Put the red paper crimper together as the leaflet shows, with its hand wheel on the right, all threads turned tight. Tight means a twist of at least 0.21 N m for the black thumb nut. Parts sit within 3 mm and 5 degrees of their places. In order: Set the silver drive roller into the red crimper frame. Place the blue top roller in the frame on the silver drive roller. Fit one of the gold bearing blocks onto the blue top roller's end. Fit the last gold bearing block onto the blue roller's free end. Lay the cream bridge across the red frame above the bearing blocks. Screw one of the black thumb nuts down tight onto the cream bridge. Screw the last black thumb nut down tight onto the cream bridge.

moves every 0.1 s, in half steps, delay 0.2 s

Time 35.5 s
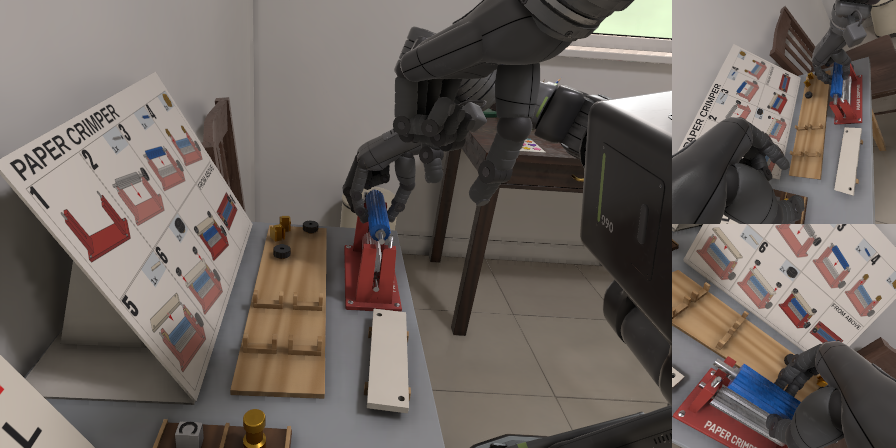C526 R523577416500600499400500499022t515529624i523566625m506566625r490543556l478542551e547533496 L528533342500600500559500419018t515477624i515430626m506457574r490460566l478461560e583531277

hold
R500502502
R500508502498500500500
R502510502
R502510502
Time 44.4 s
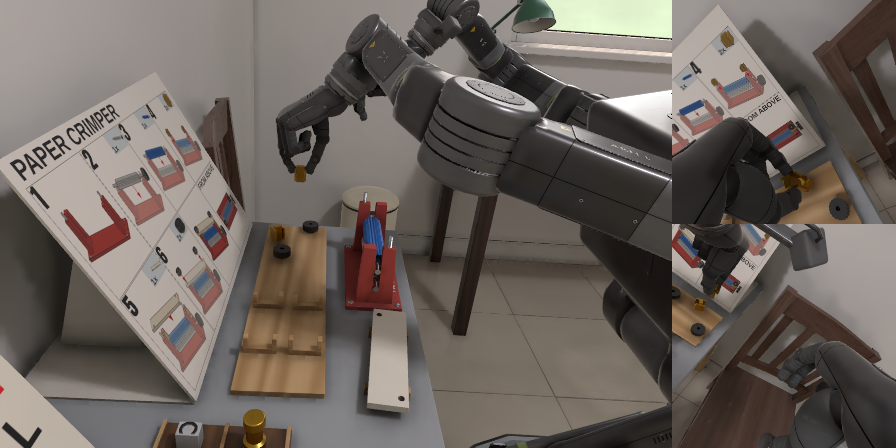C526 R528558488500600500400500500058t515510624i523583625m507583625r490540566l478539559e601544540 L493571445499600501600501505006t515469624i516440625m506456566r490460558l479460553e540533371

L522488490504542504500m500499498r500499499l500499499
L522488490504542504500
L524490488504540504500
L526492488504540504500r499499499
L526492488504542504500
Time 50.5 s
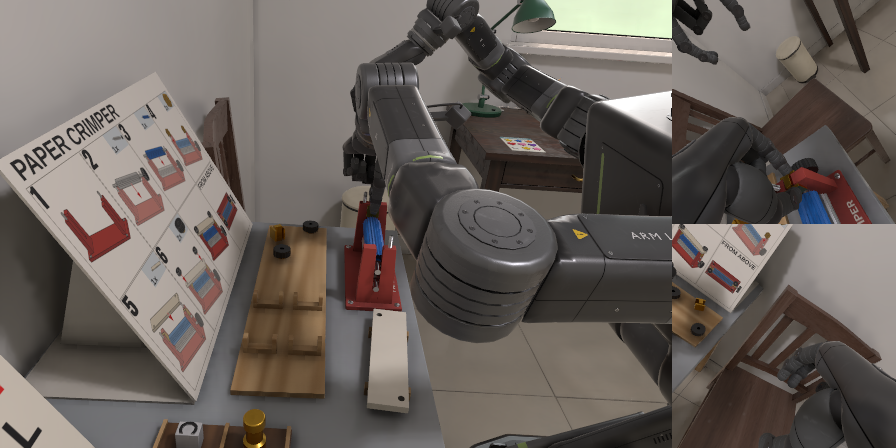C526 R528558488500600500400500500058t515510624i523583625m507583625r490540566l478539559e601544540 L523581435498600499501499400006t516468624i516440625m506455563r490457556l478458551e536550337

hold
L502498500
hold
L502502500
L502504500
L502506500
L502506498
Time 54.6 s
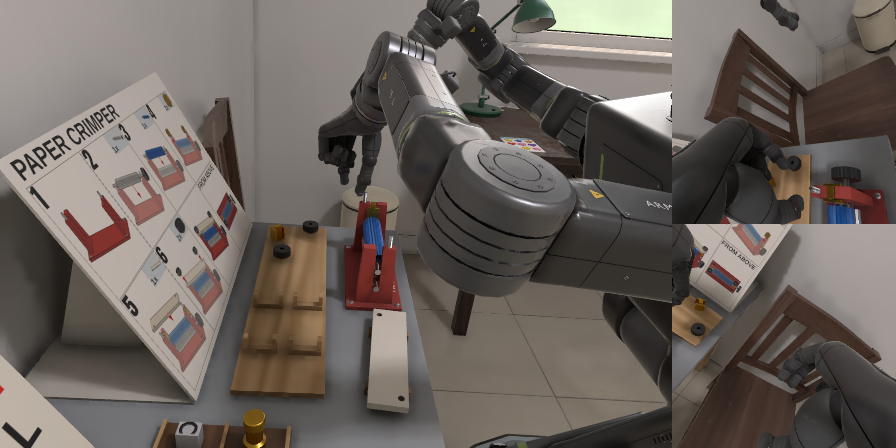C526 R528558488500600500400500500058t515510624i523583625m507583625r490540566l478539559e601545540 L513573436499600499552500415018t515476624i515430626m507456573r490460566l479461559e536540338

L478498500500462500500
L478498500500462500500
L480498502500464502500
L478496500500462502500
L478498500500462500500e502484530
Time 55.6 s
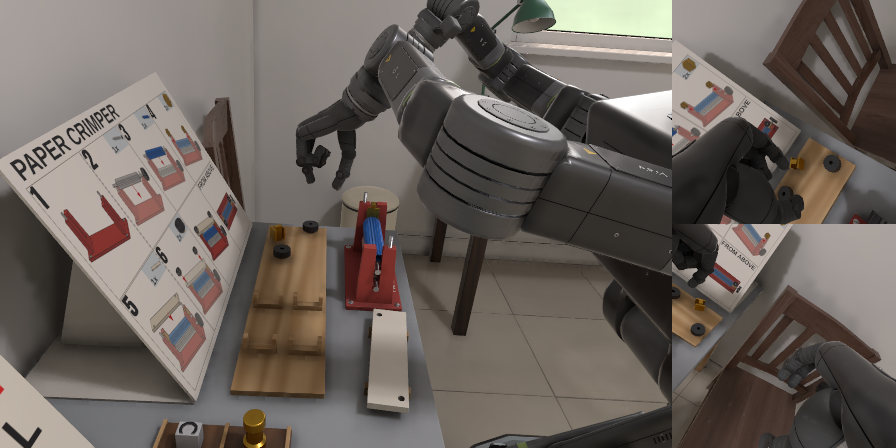C526 R528558488500600500400500500058t515510624i523583625m507583625r490540566l478539559e601544540 L502573437499600499592500461018t515476624i515430626m507456574r490460566l478461559e537533348

L478498500500462500500
L478498500500464500500
L480496500500464500500
L482498500500464502500
L482498500502462502500e508492544
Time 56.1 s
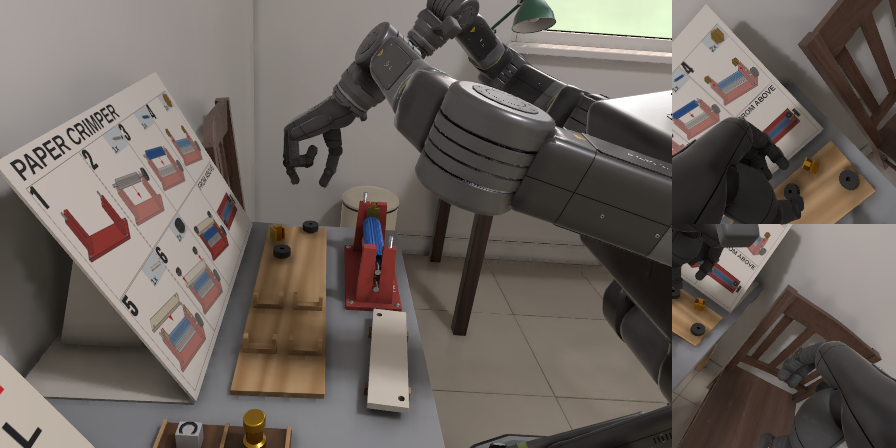C526 R528558488500600500400500500058t515510624i523583625m507583625r490540566l478539559e601544540 L496573438500600499600500491018t515476624i515430626m507456574r490460566l478461559e538532357

L484500500502462500500
L486500500500462500500
L490500500500462500500
L490500498500462500500
L490502498500462500500
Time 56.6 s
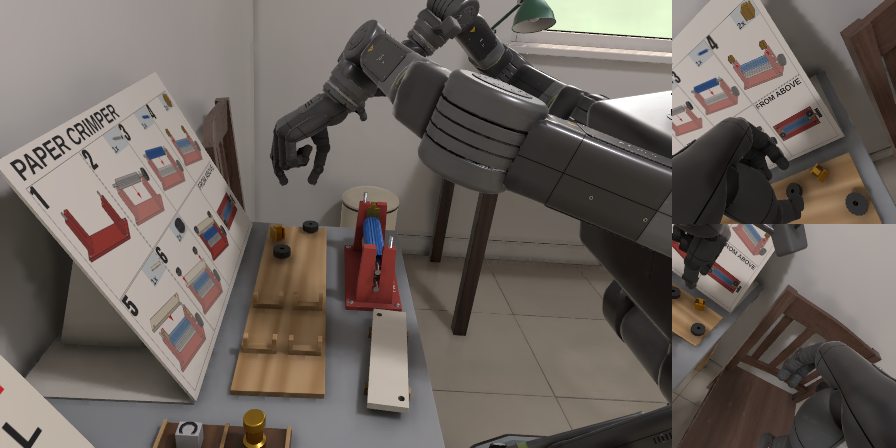C526 R528558488500600500400500500058t515510624i523583625m507583625r490540566l478539559e601544540 L492574438500600499597500523018t515476624i515430626m507456574r490460566l478461559e540531367

L490504498500462500500
L488508500500462502500
L478526500500474502500
L470546500
L476554500
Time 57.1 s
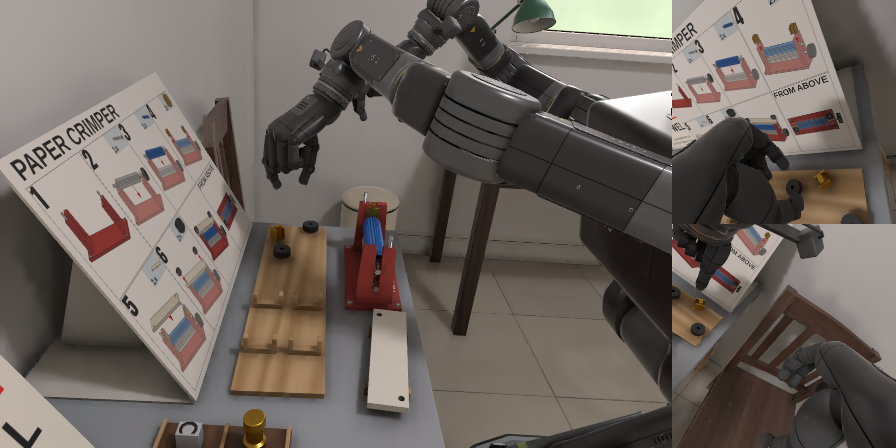C526 R528558488500600500400500500058t515510624i523583625m507583625r490540566l478539559e601544540 L488575438500600500585500552018t515476624i515430626m507456574r490460566l478461559e543533378

L488546498
L500526498
hold
hold
hold
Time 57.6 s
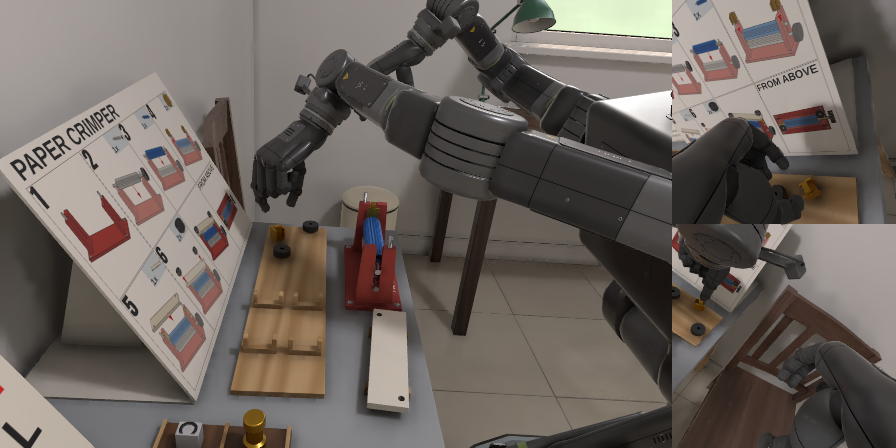C526 R528558488500600500400500500058t515510624i523583625m507583625r490540566l478539559e601544540 L484585439500600500584500554018t515476624i515430626m507456574r490460566l478461559e543539382

hold
L502516498e500506506
L502532498e498512508
L502542498
L502538500
L502534498
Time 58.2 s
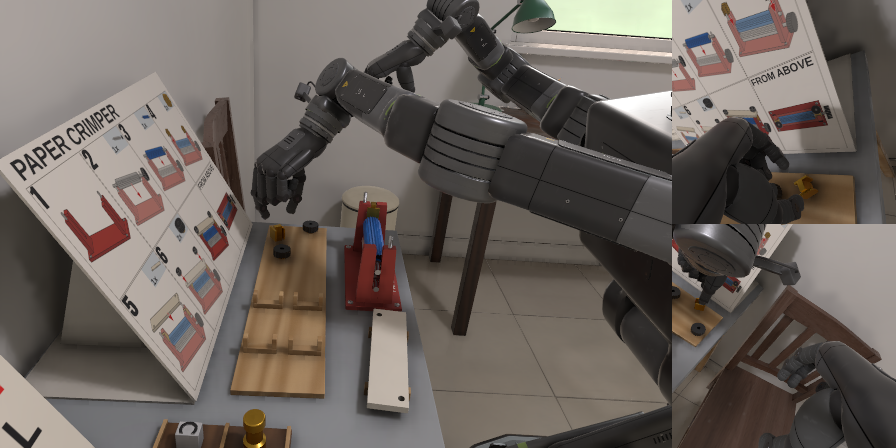C526 R528559488500600500400500500058t515510624i523583625m507583625r490540566l478539559e601544540 L484590439500600500584500554018t515476624i515430626m507456574r490460566l478461559e543540382

L502528498
L502516498
L502504498
hold
hold
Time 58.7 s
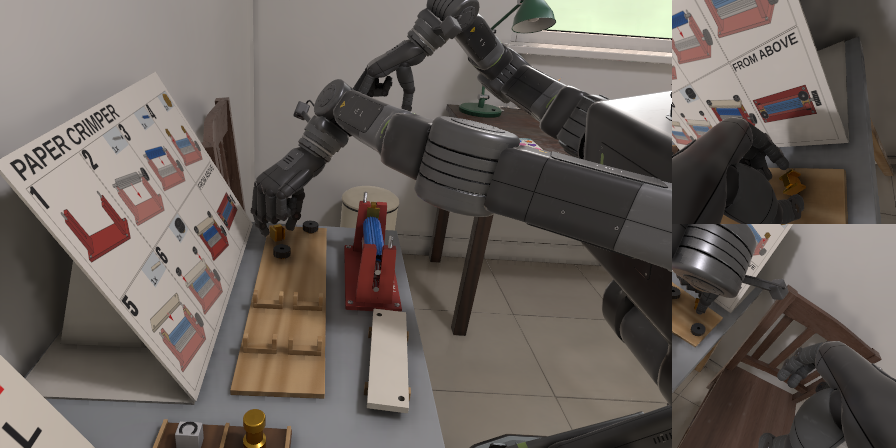C526 R528558488500600500400500500058t515510624i523583625m507583625r490540566l478539559e601544540 L484597439500600500584500554018t515476624i515430626m507456574r490460566l478461559e542545381

Lt500496500i500506500
hold
Lt500496500i500506500
Lt500496500i501506500
Li501506500
Lt500497500i501507499
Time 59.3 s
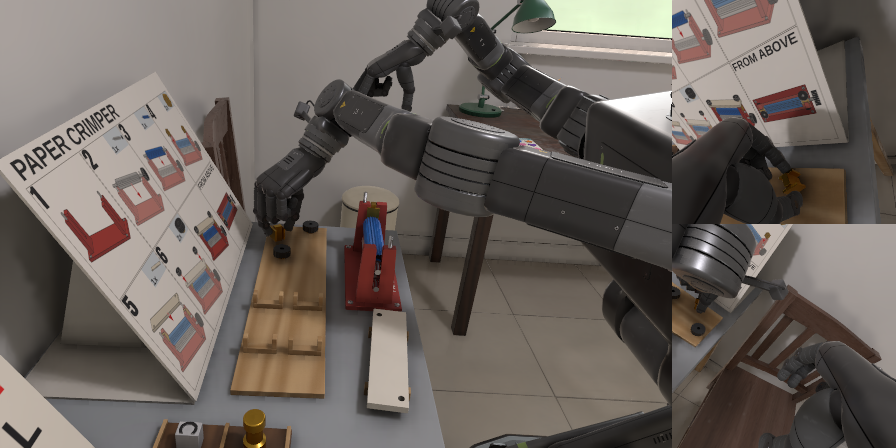C526 R528558488500600500400500500058t515510624i523583625m507583625r490540566l478539559e601544540 L484597439500600500584500554011t515472624i515436626m507456574r490460566l478461559e542545381

L502498498t500499500i500504499
Lt501491498i501509497m500500498r500500498l501500499
Lt501485495i502514494m500500497r500500497l501500497
Lt502482494i503516494m500500497
L506486494t502482494i503517494m500500497r500500497l501500497
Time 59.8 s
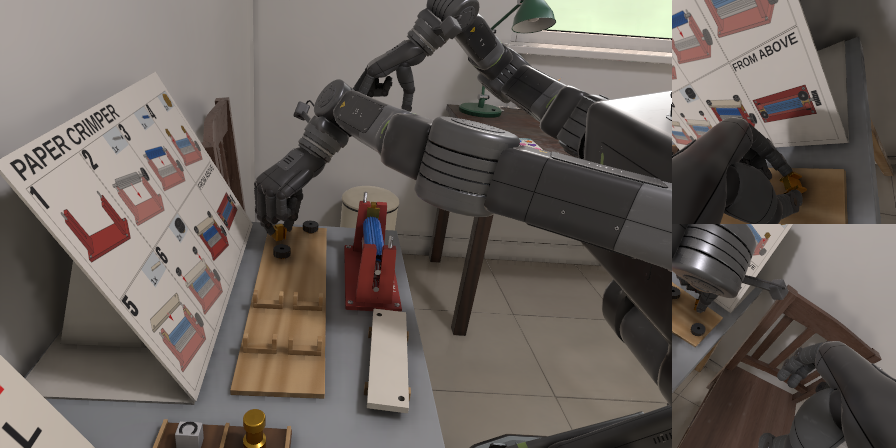C526 R528558488500600500400500500058t515510624i523583625m507583625r490540566l478539559e601544540 L484597439500600500584500554007t515470624i516441625m507456573r490460565l479461559e542545381

L510464490500504498500m500500497r500500497l501500498
L514454484500512498500m500500497l500500498
L518464482500526496500m500500497r500500497l500500498
L522480478498536496500
L524484476498542496500m500500497r500499497l500499498
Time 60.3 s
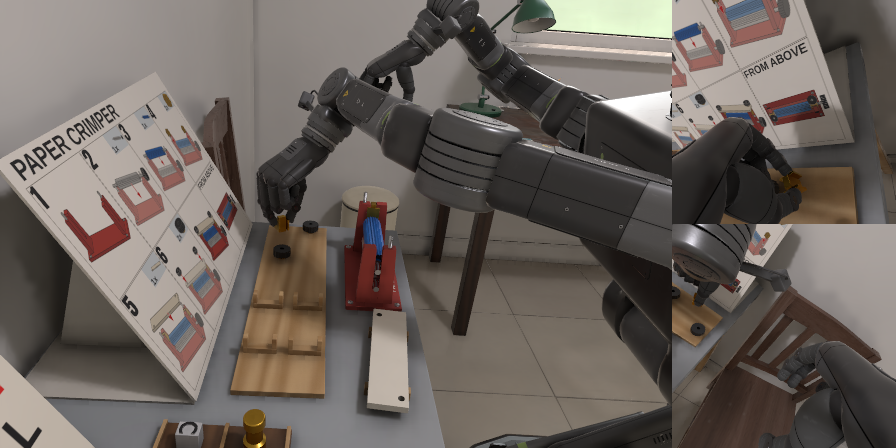C526 R528558488500600500400500500058t515510624i523583625m507583625r490540566l478539559e601544540 L486591437501600499587499550006t515469624i516441626m507456568r490460561l479461555e541542378

L526484474498542496500
L528484472498542496500m500500497r500499498l500499498
L530482472498542494500
L528482472498542494500
L528484474498542494500m500499498r500499499l500499499
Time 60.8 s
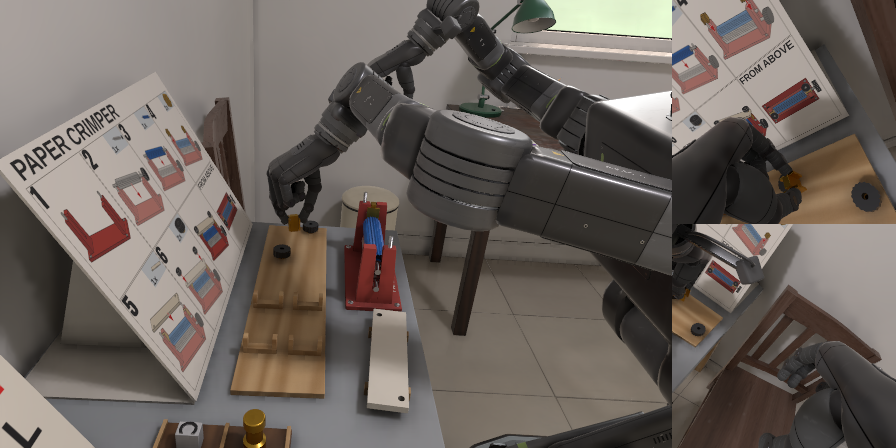C526 R528558488500600500400500500058t515510624i523583625m507583625r490540566l478539559e601544540 L491588432503600497598497518006t515469624i516441626m507456565r490459557l479459552e537539362

L528484474498540496500
L528484474498542496500
L528482472498540496500r499499499
L528484472498542494500e504496448
L530484472498542494500e506496450
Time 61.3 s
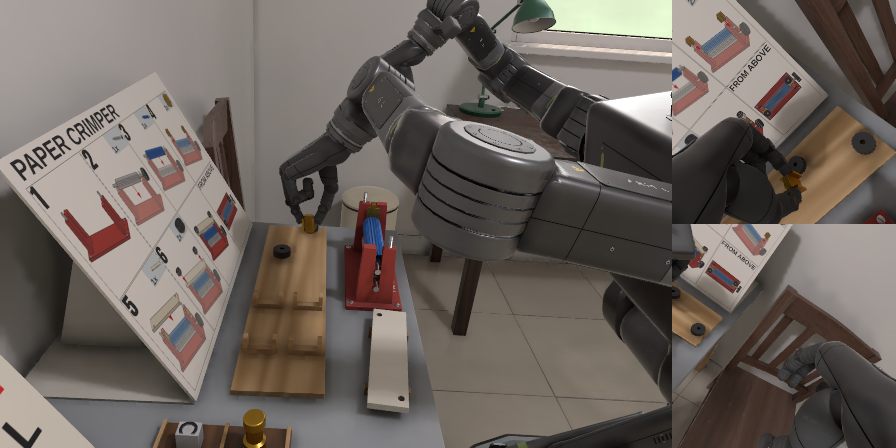C526 R528558488500600500400500500058t515510624i523583625m507583625r490540566l478539559e601544540 L498584425505600493598493483007t515469624i516441626m507455562r490458556l478458551e536538347

L528484474498542496500e506498454
L530482474498540496500
L528484474498540496500
L528482472498540494500
L528482472498542494500
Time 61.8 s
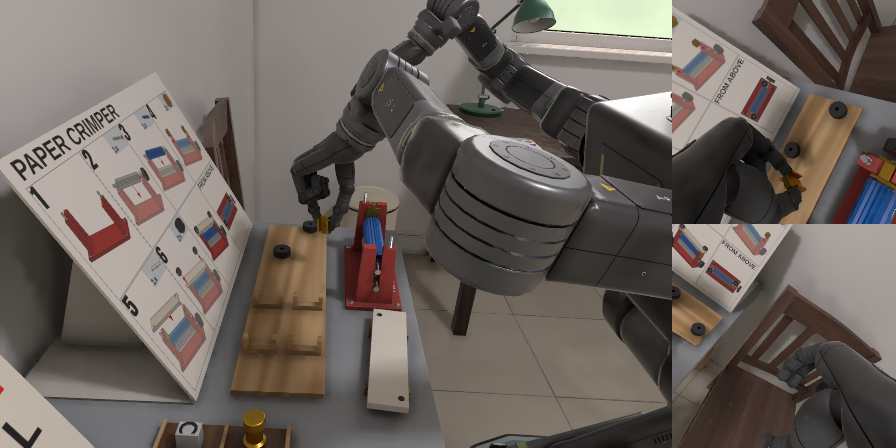C526 R528559488500600500400500500058t515510624i523583625m507583625r490540566l478539559e601545540 L504581419506599489586489451007t515469624i516441626m507455562r490458556l478458551e537537335

L528484472498542494500
L530484474498542496500
L530484474498542496500
L528482474498540496500
L528484472498540494500e510502472
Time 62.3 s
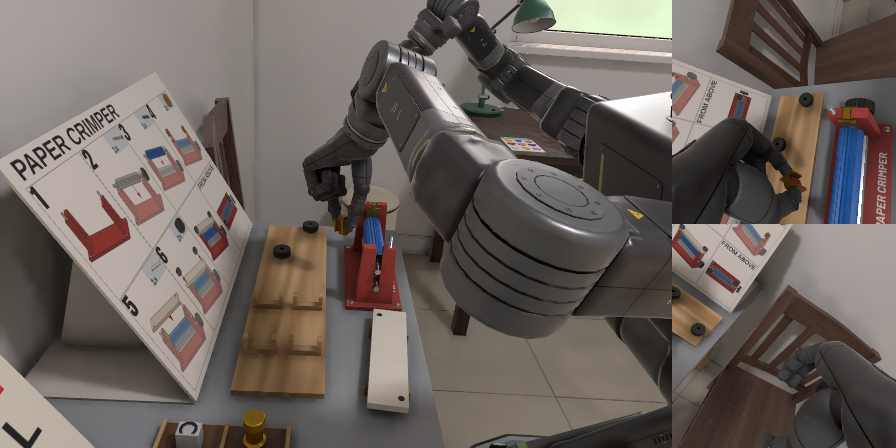C526 R528558488500600500400500500058t515510624i523583625m507583625r490540566l478539559e601545540 L511577413505599485564485425007t515469624i516441626m507455562r490458556l478458551e539539326

L528484472498542494500
L530484472498542496500
L530484474498542496500
L530484474498540496500
L528484474498542494500
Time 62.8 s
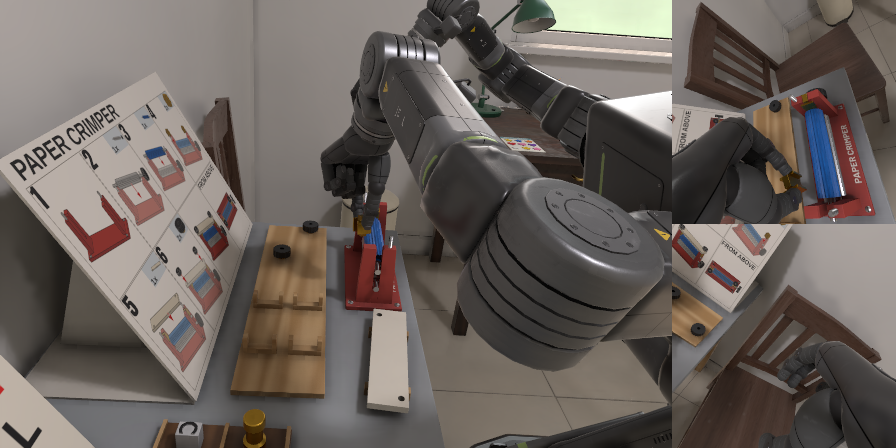C526 R528558488500600500400500500058t515510624i523583625m507583625r490540566l478539559e601544540 L517574406503598482534482408007t515469624i516441626m507455562r490458556l478458551e541540319

L526486476498540494500
L520492480498534496500
L516504484498522498500
L512510488
hold
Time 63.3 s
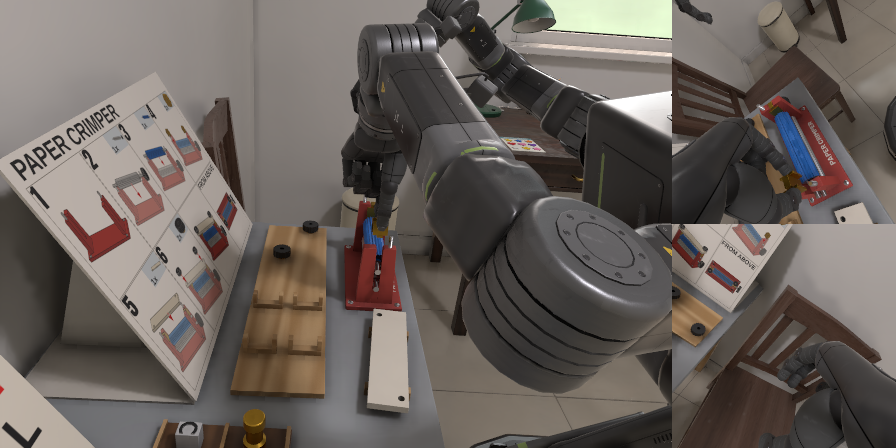C526 R528558488500600500400500500058t515510624i523583625m507583625r490540566l478539559e601544540 L522572401500598480503480402007t515469624i516441626m507455562r490458556l478458551e542542317

hold
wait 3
L502500500
hold
hold
hold
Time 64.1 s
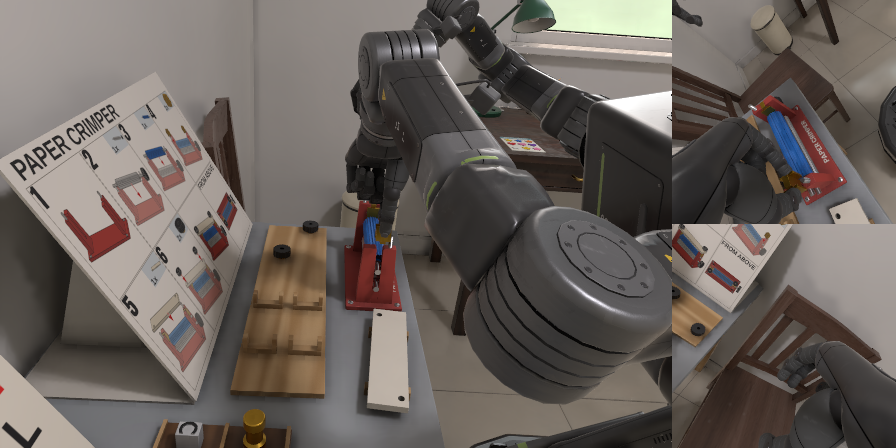C526 R528558488500600500400500500058t515510624i523583625m507583625r490540566l478539559e601544540 L523573400500598479501479402007t515469624i516441626m507455562r490458556l478458551e542544316

hold
L500502498504498502500
L500506500506496506500
L500510498506496504500
L502508498
L502506494
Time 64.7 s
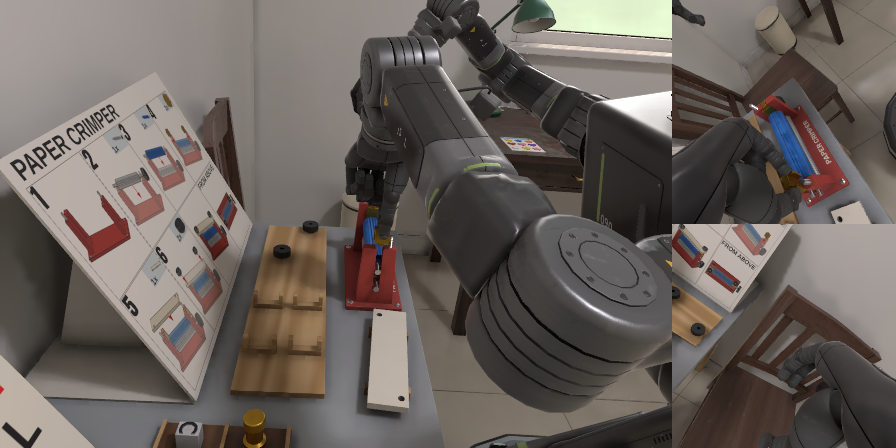C526 R528558488500600500400500500058t515510624i523583625m507583625r490540566l478539559e601544540 L523574400498598482503482402007t515469624i516441626m507455562r490458556l478458551e542545315

L502502492502500502500
L502502488512500502500
L502502488522500502500e518524464
L502506486528500500500e524534454
L502510488528500500500e526538456
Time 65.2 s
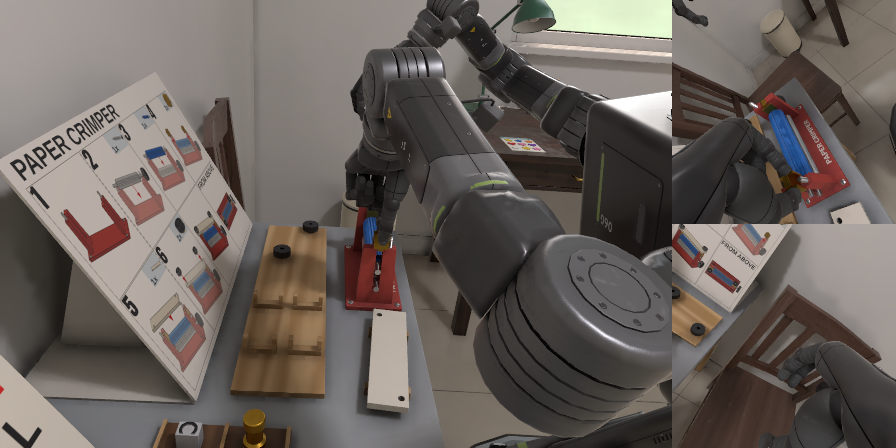C526 R528558488500600500400500500058t515510624i523583625m507583625r490540566l478539559e601544540 L523576399498599487503487401007t515469624i516441626m507455562r490458556l478458551e543547312

L502512492520500500500
L502512494510500500500
L502512498
L502512498
L502512498
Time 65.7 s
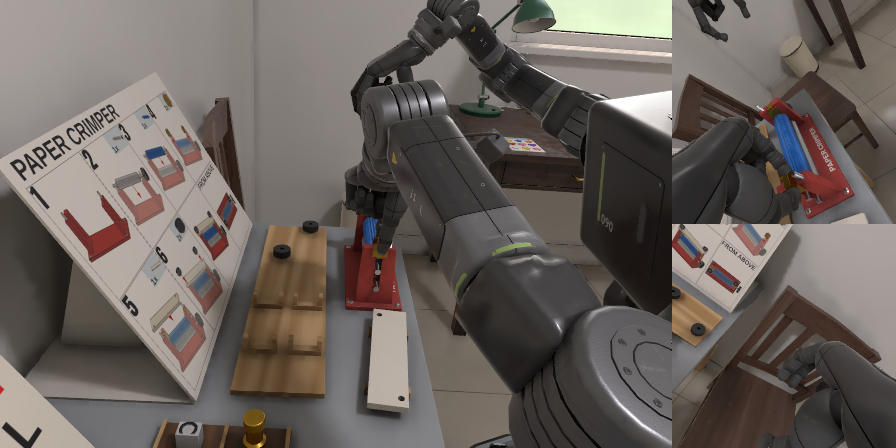C526 R528558488500600500400500500058t515510624i523583625m507583625r490540566l478539559e601544540 L523579399498600503503503400006t515469624i516440626m507455562r490458556l478458551e548554304

L502510498
L502510498
L502508498
hold
hold
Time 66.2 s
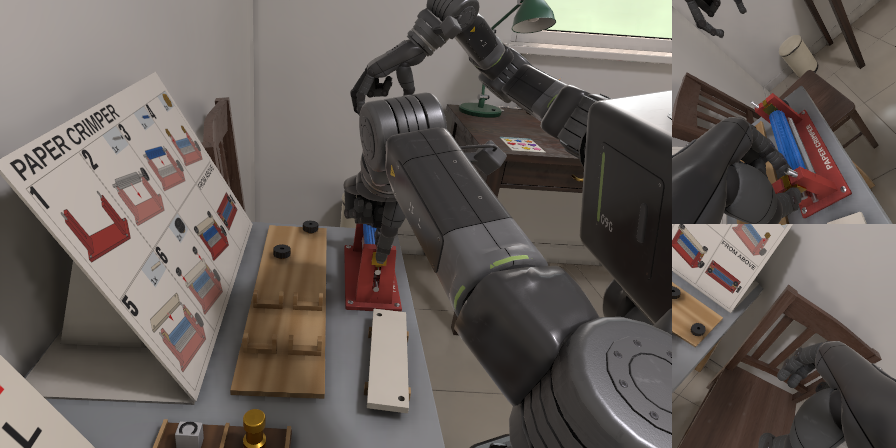C526 R528558488500600500400500500058t515510624i523583625m507583625r490540566l478539559e601544540 L523582399498600503503503400006t515469624i516440626m507455562r490458556l478458551e548556303

Lt502488497i502513496
Lt501496499i501505499
Lt500501500i500499500
R502498490 L502496498t500501500i500499500
R502504456500502500500 L502470496t500502500i500498500
R502510418 L502442490500498500500t500502500i499498500
R500516390500502500500 L504434474502490500500t500506500i499493499m500500502r500501501l500501501
R500518382500502500500 L506450458500480500500t500511500i499488499m500503504r501503503
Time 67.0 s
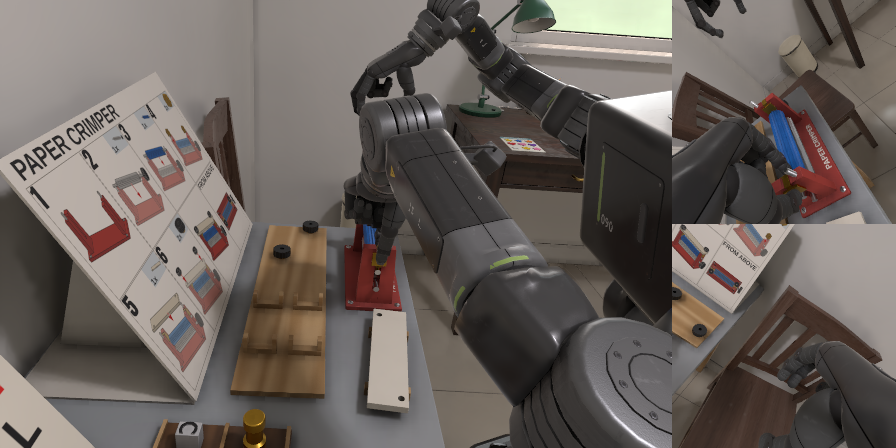C526 R528559485500600500400500500058t515510624i523583625m507583625r490540566l478539559e599544540 L523581398498600503503503400010t515471624i516438626m507455562r490458556l478458551e548555304

R501518380500502500500 L506468442500468500500i500488499m500502507r500502506l501502505
R502516382500502500500e402464440 L506480432500462498500t500505500i500493500m499502508r500501505l501501504e548480442
R502518382500504500500 L508486424500458498500m499500506
R502518382 L508488422500458498500m500499505r500500502l501501503
R502518382 L508486420500458500500m500499503r500500502
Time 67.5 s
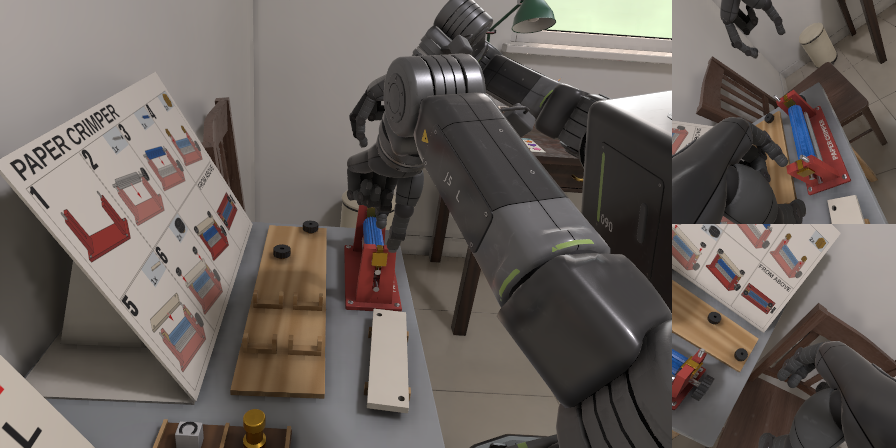C526 R527563458500600500400500502058t515510624i523583625m507583625r490540566l478539559e577537530 L523570388498600503522503402025t515481624i515425625m507457569r490460561l478460555e554550296

R500518382500502500500 L508486420500458500500r500500502l501501503
R502518384500504500500e418476394 L508486422500458500500r500500502l500500502
R502518384e430474388 L508488422500458498500r500500502
R502518386498502502500e440482384 L508488422498458498500r500500502
R500518384498502502500e447486380 L506486422498458498500
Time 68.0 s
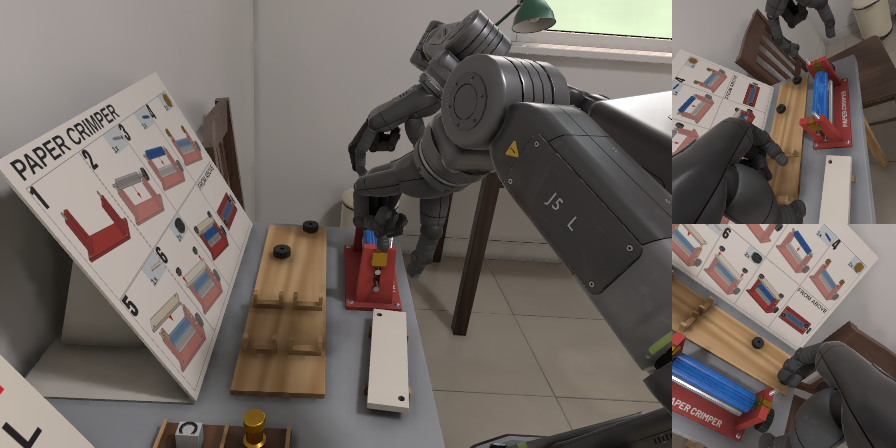C526 R527568430501600500400501505058t515510624i523583625m507583625r490540566l478539559e554530508 L525567369498600502554503416026t515481624i515425625m506456574r490460564l479462558e569548282

R502518384e463472378 L508486424498460498500
R502518386500504500500e474468382 L506486424500460500500
R502518386e480480382 L508488424500458500500
R500518386 L508488424500458498500
R500514386498502502500 L506484426498458498500
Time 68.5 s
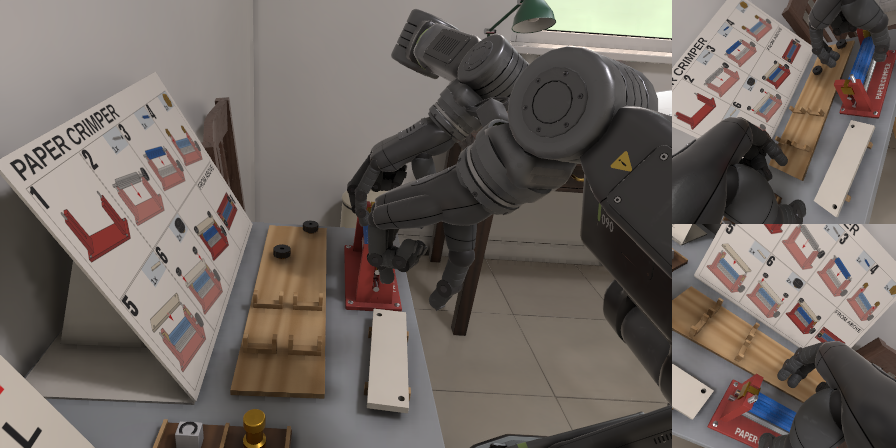C526 R526573402500600500400500507058t515510624i523583625m507583625r490540566l478539559e543524479 L526565350498600501579502439026t515481624i515425625m506456574r490460566l479461559e584547273

R502520388 L508486426498458498500
R502534400498504500500 L508486424498458500500
R502548418 L508486422498458500500
R502554450e496544446 L506486424498460500500
R500548478e494542472 L506486426500460498500
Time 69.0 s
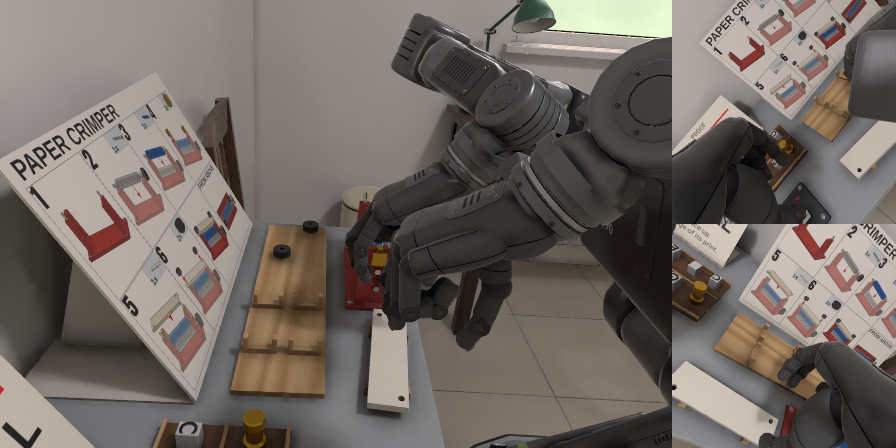C526 R526579374500600500400500509058t515510624i523583625m507583625r490540566l478539559e541525451 L527562331499600501596501471026t515481624i515425625m506456574r490460566l479461559e596548269

R500530498e494528492 L506486426500458498500
Re498510496 L508488426498458498500
L508488428498460500500
L506488438498466500500
L504492462500478500500
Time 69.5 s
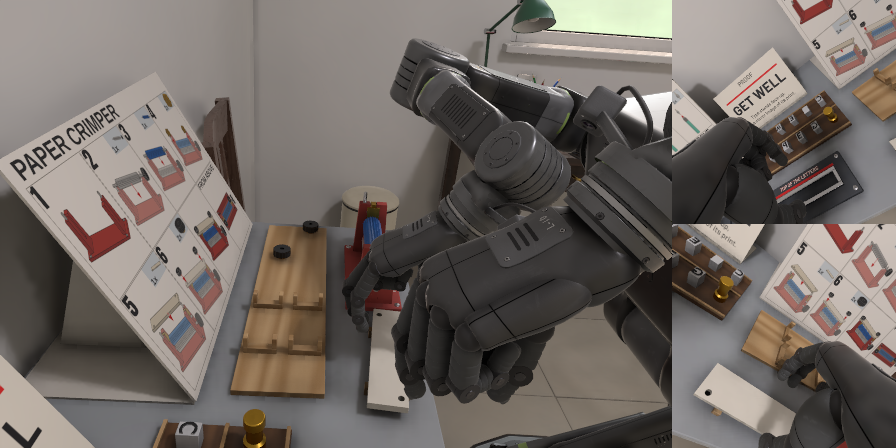C526 R526589368501600500400501510058t515510624i523583625m507583625r490540566l478539559e540533444 L528560312500600501600500505026t515481624i515425625m506456574r490460566l479461559e604548267

hold
R502498502 L502496500
hold
hold
hold
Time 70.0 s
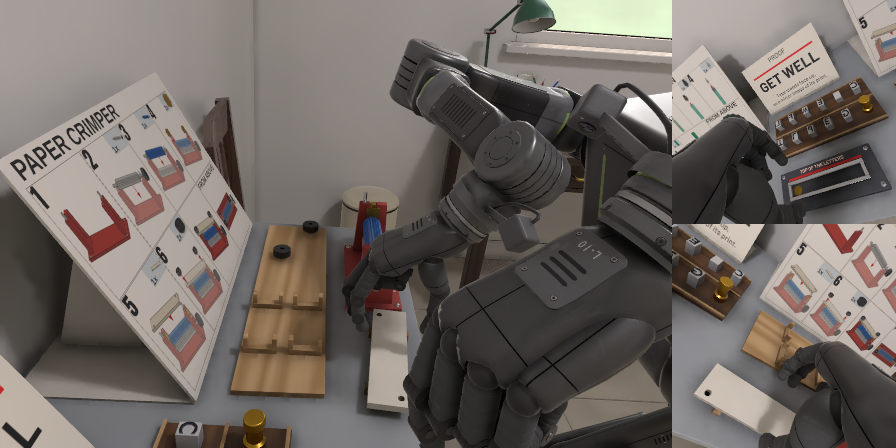C526 R526588368500600500400500510058t515510624i523583625m507583625r490540566l478539559e540532444 L528558304500600501598500521026t515481624i515425625m506456574r490460566l479461559e607548267

L502498504
R502498506 L502498506
hold
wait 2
L502496502
hold
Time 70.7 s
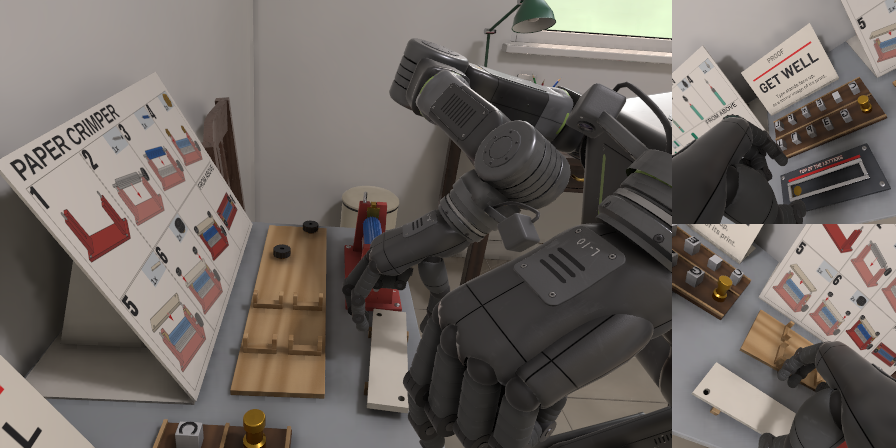C526 R526588368500600500400500510058t515510624i523583625m507583625r490540566l478539559e539532444 L528558304500600500598500521026t515481624i515425625m506456574r490460566l479461559e607548267

R502506502
R502522500
R502536500
R502542500e494534496
R502538502e494540494
R502534502e494544496
R502522502e496532498
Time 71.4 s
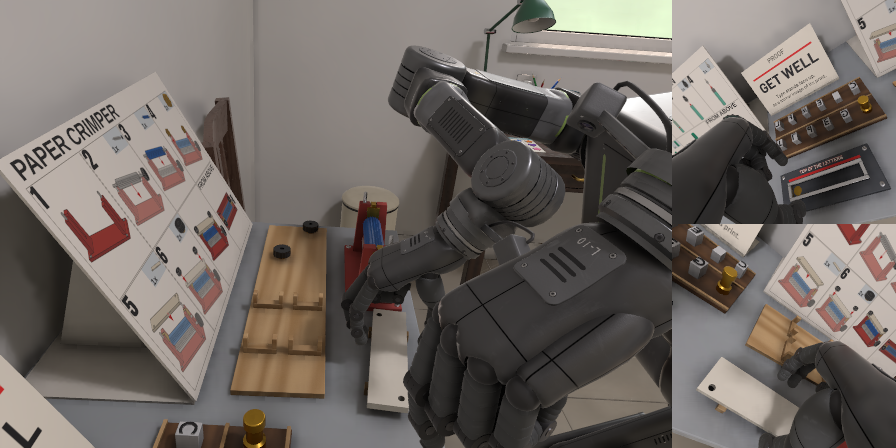C526 R526594368500600500400500510058t515510624i523583625m507583625r490540566l478539559e539536444 L528558304500600500598500521026t515481624i515425625m506456574r490460566l479461559e607548267

R502510502
hold
hold
Rt500504501i500497501m500498501
Rt500510501i500491501m500492501
Rt500513500i500488500m500488500
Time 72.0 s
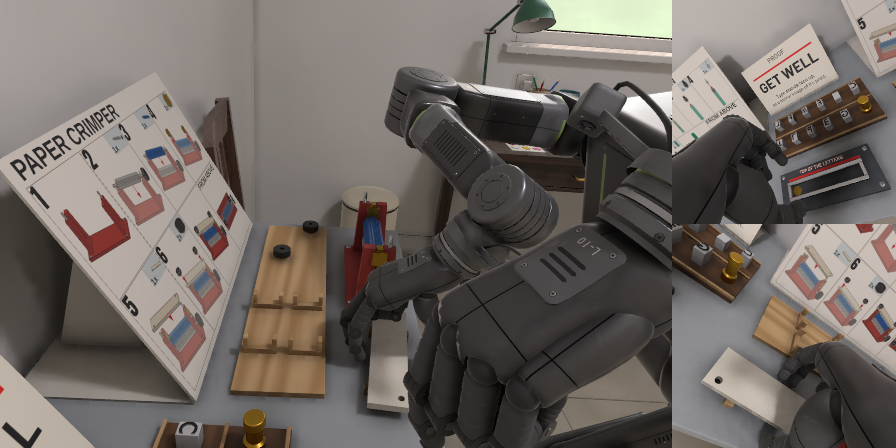C526 R526600368500600500400500510058t515510624i523583625m507583625r490540566l478539559e538542444 L528558304500600500598500521026t515481624i515425625m506456574r490460566l479461559e607548267

Rt500511500i500488500m500488500
Rt500502499i500499499m500499499
R502498502t501511498i500497499m500497498r500501498l501500498
Rt502520495i499493498m499494497r500500497
Rt502521495i499491498m499492497l501501497
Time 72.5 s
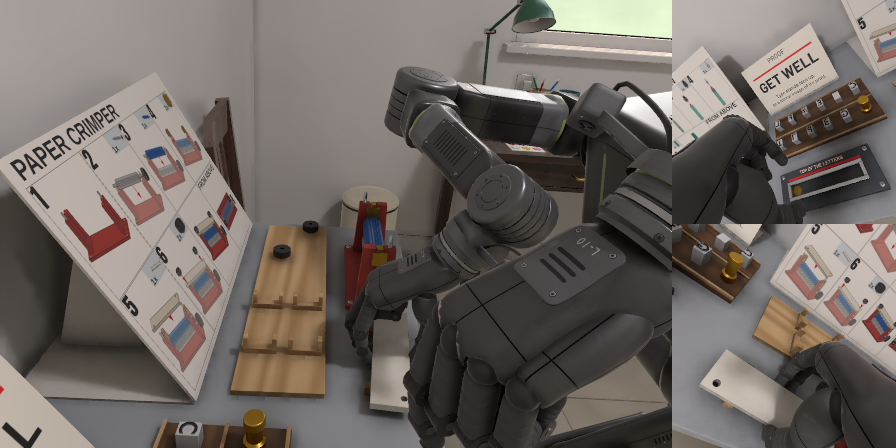C526 R526600368500600500400500510041t515518625i524574626m507575626r490540566l478539559e538542444 L528558304500600500598500521026t515481624i515425625m506456574r490460566l479461559e607548267

R502492502t502522495i499487498m499488497r500500497
R502468502r500500497l501500498
R502438502t501521495m500488497r500500497l500500498
R500410508r500500497l500500498
R500394516e514422514
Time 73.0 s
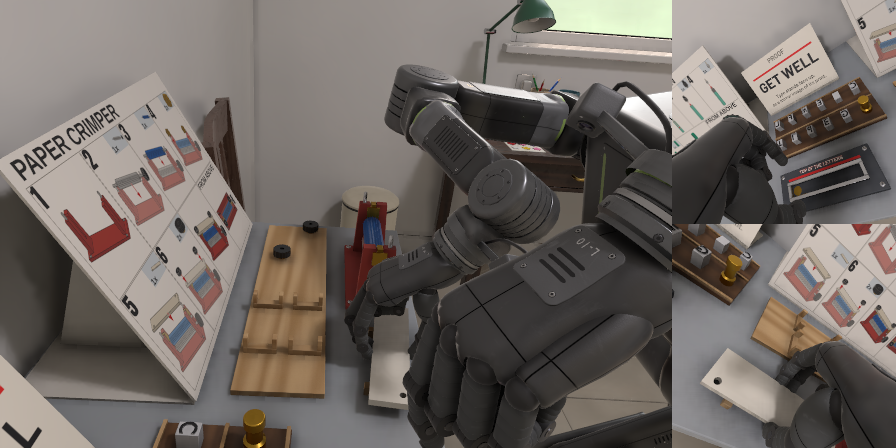C526 R526597368500600500400500510039t515520624i524574625m506574625r490540562l479540555e538541444 L528558304500600500598500521026t515481624i515425625m506456574r490460566l479461559e607548267

R498392532t501522494r500501497l500501498e520402532
R498400550500498502500e522404548
R498420574500496500500e514440574
R496440592500492500500r500501498l500501498e508466592
R494466604500492498500
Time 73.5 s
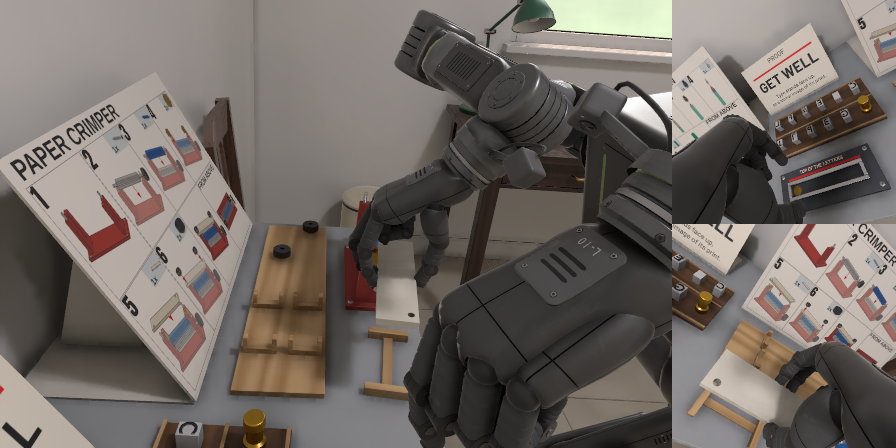C526 R525574375500600500400500509038t515520624i524574625m506574625r490541558l478541553e541523450 L528558304500600501598500521026t515481624i515425625m506456574r490460566l479461559e607548267

R492480610500492500500
R494490612500494500500r500502499
R496496612500494500500
R496502606500494498500
R496510596502494498500
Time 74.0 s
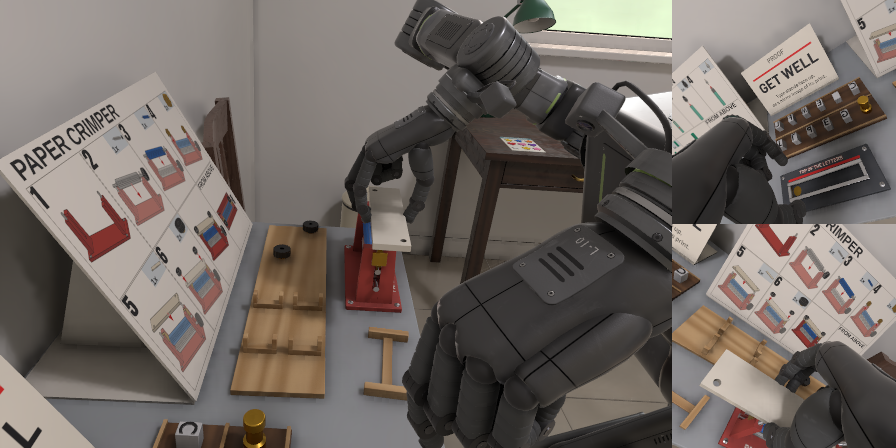C526 R524567400500600499400500503038t515520624i524574625m506574625r490542556l478542551e544520476 L528558304500600501598500521026t515481624i515425625m506456574r490460566l479461559e607548267

R496522566
R500530534
R500522510
R502508502
Rt503522495
